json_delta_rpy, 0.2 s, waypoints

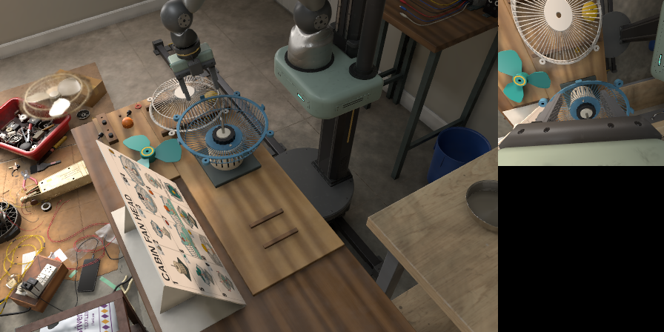R 460 102 1025, -11 10 -99, -99 9 12, 73. Base. Camera 744 1024 1797, -27 -60 -76, -89 45 -4

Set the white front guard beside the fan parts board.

{"arm": {"position": {"x": 3.2, "y": -38.2, "z": -14.0}, "rotation": {"roll": 8.3, "pitch": 3.4, "yaw": 12.5}}, "base": {"forward": 0.0, "left": 0.0, "turn_left": -0.1}}
